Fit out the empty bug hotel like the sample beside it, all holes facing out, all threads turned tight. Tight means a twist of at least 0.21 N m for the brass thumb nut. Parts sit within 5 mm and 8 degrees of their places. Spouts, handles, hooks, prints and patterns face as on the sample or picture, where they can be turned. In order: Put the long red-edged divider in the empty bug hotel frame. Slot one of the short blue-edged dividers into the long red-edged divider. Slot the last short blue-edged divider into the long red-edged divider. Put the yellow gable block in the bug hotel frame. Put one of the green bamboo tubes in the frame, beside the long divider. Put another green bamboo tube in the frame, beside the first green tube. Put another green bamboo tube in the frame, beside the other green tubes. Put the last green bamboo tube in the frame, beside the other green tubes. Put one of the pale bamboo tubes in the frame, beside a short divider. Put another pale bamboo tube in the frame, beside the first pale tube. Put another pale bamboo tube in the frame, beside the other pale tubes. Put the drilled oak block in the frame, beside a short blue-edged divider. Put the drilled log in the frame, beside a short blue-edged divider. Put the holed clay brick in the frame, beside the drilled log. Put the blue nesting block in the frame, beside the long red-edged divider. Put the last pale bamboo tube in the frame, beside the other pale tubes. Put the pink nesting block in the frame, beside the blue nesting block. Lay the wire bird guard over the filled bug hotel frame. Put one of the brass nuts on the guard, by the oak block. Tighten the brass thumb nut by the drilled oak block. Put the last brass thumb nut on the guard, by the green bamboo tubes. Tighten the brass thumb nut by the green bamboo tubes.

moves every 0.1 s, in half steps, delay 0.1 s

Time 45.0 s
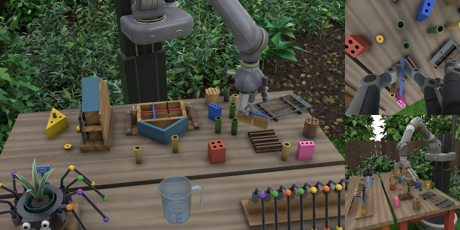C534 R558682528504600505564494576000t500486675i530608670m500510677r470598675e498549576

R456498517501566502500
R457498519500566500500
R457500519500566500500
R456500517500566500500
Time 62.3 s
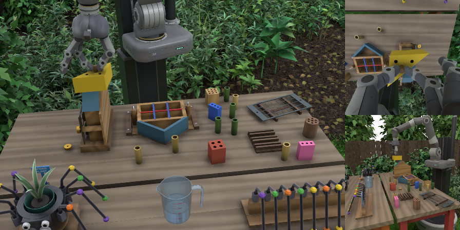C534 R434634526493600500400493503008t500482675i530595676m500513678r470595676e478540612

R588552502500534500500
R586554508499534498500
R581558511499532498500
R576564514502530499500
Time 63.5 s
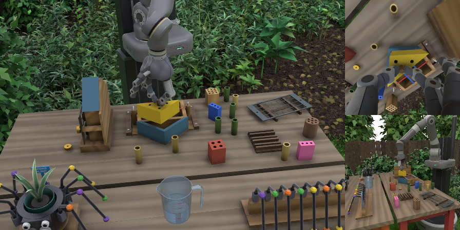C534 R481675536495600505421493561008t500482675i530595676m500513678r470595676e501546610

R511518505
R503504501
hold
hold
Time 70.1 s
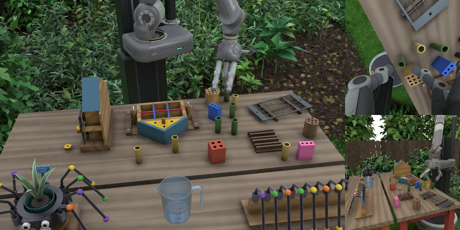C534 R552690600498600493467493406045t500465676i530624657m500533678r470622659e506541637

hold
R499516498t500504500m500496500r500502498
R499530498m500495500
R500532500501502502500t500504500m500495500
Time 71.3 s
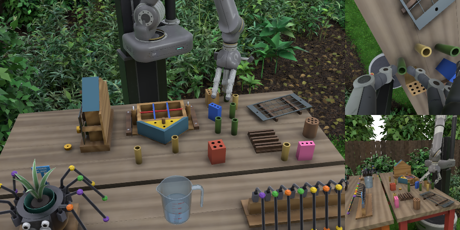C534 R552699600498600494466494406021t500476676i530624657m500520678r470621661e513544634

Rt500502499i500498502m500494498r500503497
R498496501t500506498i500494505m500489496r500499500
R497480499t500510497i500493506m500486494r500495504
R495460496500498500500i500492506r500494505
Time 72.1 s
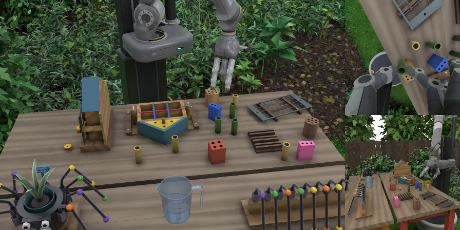C534 R548682596499600494469494405018t500476675i530610668m500518677r470609669e497537638

R453464457499492503500i500492505r500494503
R437476448498490501500i500492505r500496502
R422482443500488500500i500492504r500496502
R413484440501486502500i500494503r500495503
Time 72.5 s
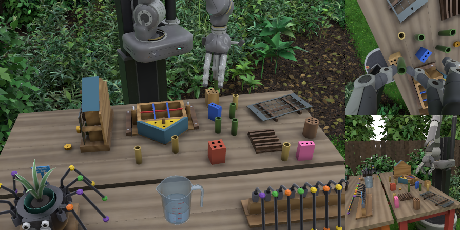C534 R534675585499600493476493403018t500476675i530600674m500518677r470604672e486535637

R409486442501486502500
R408486448498486501500i500496502r500496502
R405486454498486501500
R403488458498486501500
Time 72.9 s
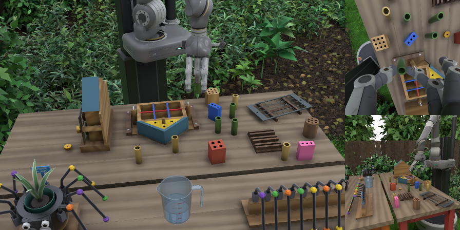C534 R513672573500600494487494401018t500476675i530595676m500518677r470599675e476533637

R403500461499488503500i500499500r500498501
R402510467499488503500
R399516473499486503500
R395518478499486503500
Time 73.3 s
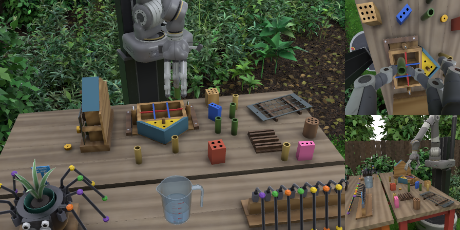C534 R491673566500600494498494400018t500476675i530594676m500518677r470597676e473533637

R395518483498486501500
R399518488500486500500
R415518491499490503500
R436518494499492503500
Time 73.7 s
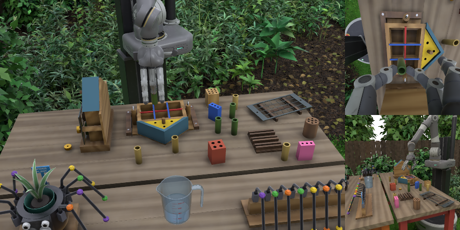C534 R469678563501600494507493400018t500476675i530594676m500518677r470597676e473534632

R458518499
R473518499498498501500
R486512500
hold
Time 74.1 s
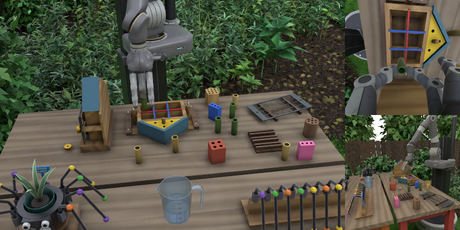C534 R462681563501600493510493401018t500476675i530594676m500518677r470597676e474535628

hold
hold
R503508498503498501500
R503518498506498501500e528510470
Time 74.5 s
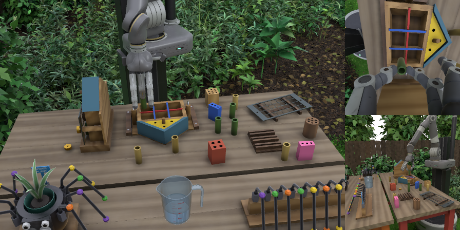C534 R463682563501600494511494401018t500476675i530594676m500518677r470597676e475535627

R503526498
R502530499
R497532499
R496536498
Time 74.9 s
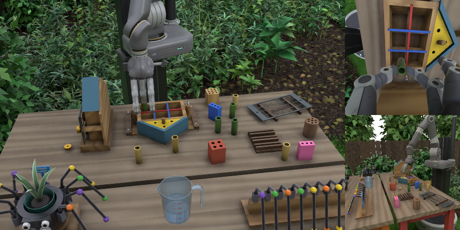C534 R463688562500600495511495401018t500476675i530594676m500518677r470597676e480538618

R498534497
R498530497500500500500
R499522498
R499514498
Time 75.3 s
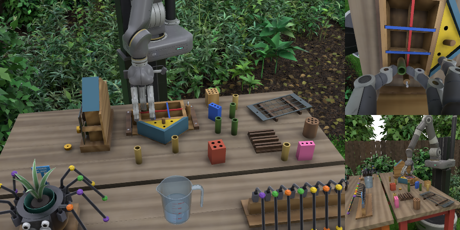C534 R462695562500600496511496401018t500476675i530594676m500518677r470597676e482541611

R500506500
hold
hold
Rt500508497m500489496
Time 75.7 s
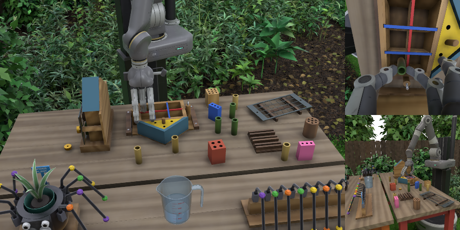C534 R462696562500600496511496401018t500476675i530594676m500518677r470597676e482541610

Rt500503499m500496499
R500500500500502500500t500499500m500501500
Rt500498500m500501500
Rt500497500m500502500
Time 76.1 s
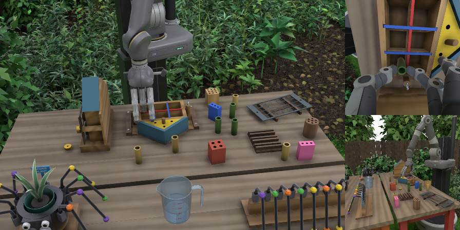C534 R462696562500600496510496401022t500475676i530594676m500520678r470597676e482541610

Rt500496500m500503500
Rt500497500
R500494500t500494500i500513494m500508500r500511494
R502482499t500492500i500520489m500511500r500516490
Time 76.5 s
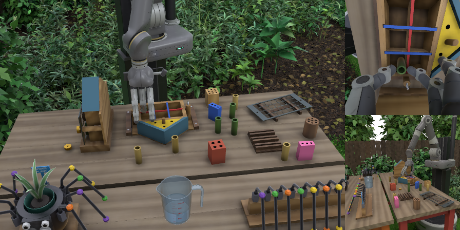C534 R462696562500600496510496401030t500471676i530598675m500524678r470600675e482541610

R504472499t500494500i500522486r500516490
R511470498i500515489r500515490
R523472495i500511491r500512490
R542478487i500507494m500501500r500509493
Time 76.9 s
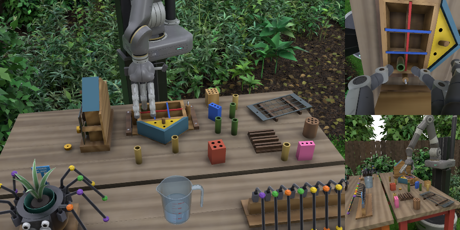C534 R465689561500600495510495401045t500465676i530620661m500533678r470619662e482538617

R561484484
R579488479500502500500
R591488474
R595488474499502498500i500501499
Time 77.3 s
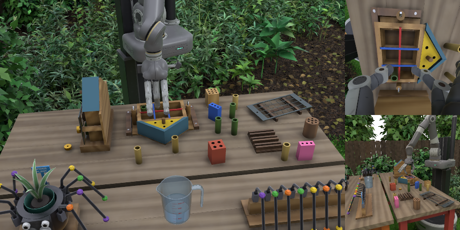C534 R482686556500600495509495401045t500465676i530624657m500533678r470624657e488539620

R597490472
R597490472
R595492474499502498500r500500499
R592498476e549516499
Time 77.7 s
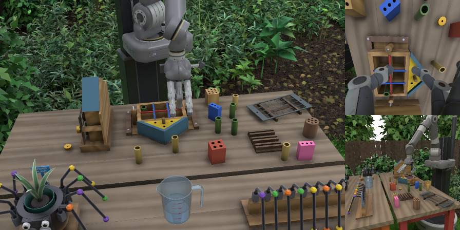C534 R503684550500600495507495400045t500465676i530624657m500533678r470624658e497541619

R592506476r500501499
R593516475497500499500
R589522475497502499500
R581520478
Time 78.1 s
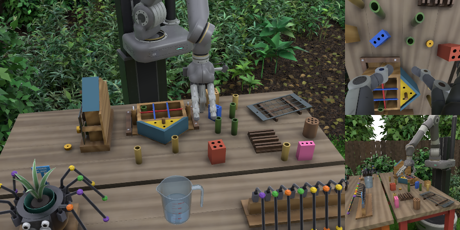C534 R524687545500600494506494400045t500465676i530624657m500533678r470625656e510547617

R569516481
R551512486
R532508491
R514504496
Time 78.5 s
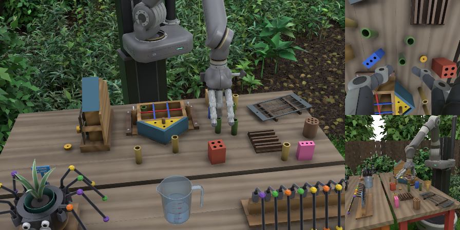C534 R536690541500600494506494400045t500465676i530624657m500533678r470625657e517552614

R503500498
R500498500499502498500
hold
hold
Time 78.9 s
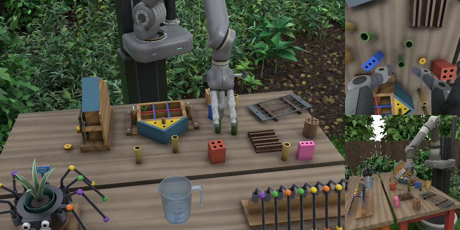C534 R536690541501600493505493400045t500465676i530624657m500533678r470625657e517552615

R499516498t500505500m500495500
R497530499
R497532499m500495500
R498526501497500499500t500505500m500495500
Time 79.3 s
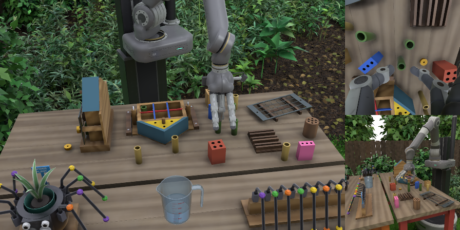C534 R536695541500600493505493400036t500469676i530625657m500528678r470625657e519555612

R500520500t500504500m500495500
R500514500500500500500t500504500m500495500
R500508500t500504500m500495500
Rt500504500m500495500
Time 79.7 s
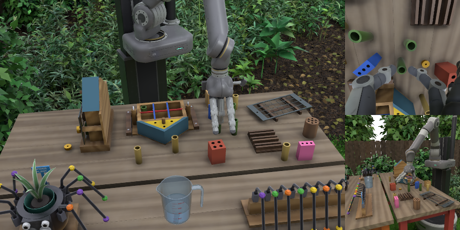C534 R536698541501600493505493400026t500474676i530625657m500523678r470625657e520556611

Rt500504500m500495500
Rt500504500m500495500
Rt500501500i500500501m500497499
Rt500504498i500497503m500491496r500495504
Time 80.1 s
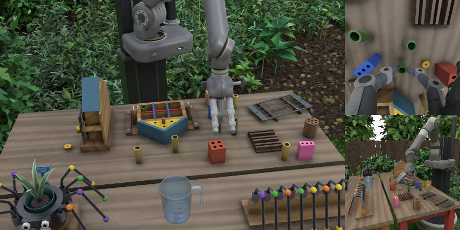C534 R536698541501600493505493400021t500476676i530625656m500520679r470625657e520556611

R498498501t500508497i500493506m500486494r500493506
R497488502t500509497i500493506r500493506
R492474503t500510497i500492506m500487495r500492506
R483466507i500492506r500492506
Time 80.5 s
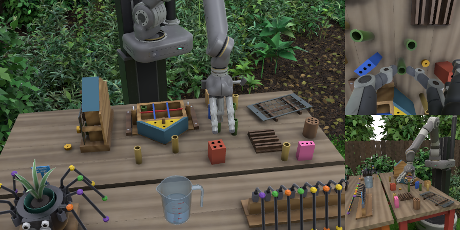C534 R535696542501600493505493400019t500476675i530617663m500518677r470617663e518554612

R471464510i500492506r500492505
R450462518i500492505r500492505
R431458526500498500500i500492505r500492505
R420454531i500492505r500492505
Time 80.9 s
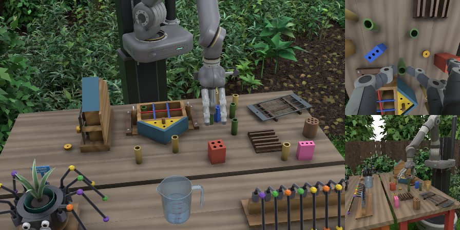C534 R525687546501600492506492400019t500477675i530607670m500518677r470607670e509546618

R417456530i500492505r500492505
R419462529501498502500i500493504r500492504
R419470529
R415480532
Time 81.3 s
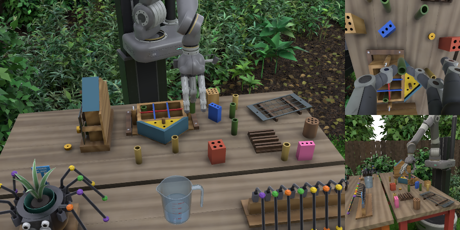C534 R507678552502600492507492401019t500477675i530599675m500518677r470597675e493538626

R412490534501498502500i500498500r500497501
R409494533
R408494534501498502500i500498501
R408494534
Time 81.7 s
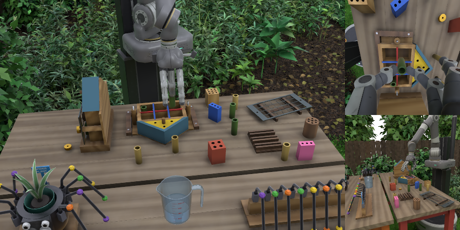C534 R486676560502600492509492401019t500477675i530597675m500518677r470595676e478534632

R411496532
R429500527501498502500
R450504518
R466508510
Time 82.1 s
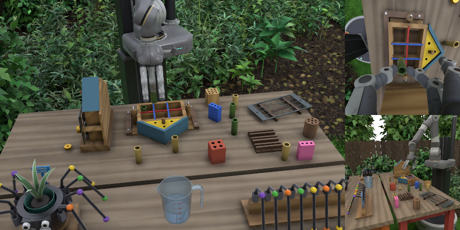C534 R470676566502600492510492401019t500477675i530596676m500518677r470594676e469533637

R478512507
R488508503
R496502501
hold
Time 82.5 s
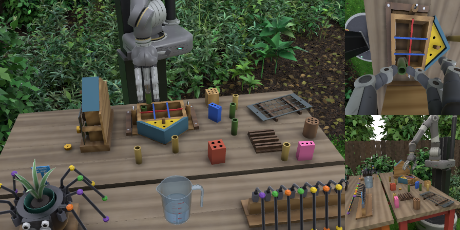C534 R467678567501600493510492401019t500477675i530596676m500518677r470594676e469533636

hold
R502510499503500501500
R501522497506500501500
R501532497
R501536497e547512455
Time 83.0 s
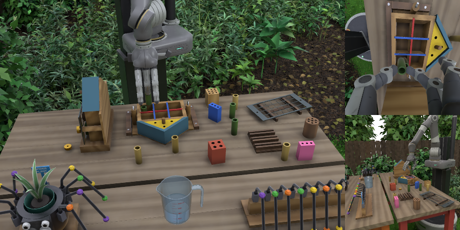C534 R468681567501600495510495401019t500477675i530596676m500518677r470594676e476535630

R501540494
R505544485
R504544481
R503538483
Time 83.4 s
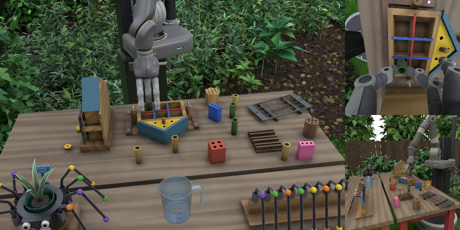C534 R468691565500600495510495401019t500477675i530596676m500518677r470594676e486539617

R503526491
R501516494
R499508498
R500502500
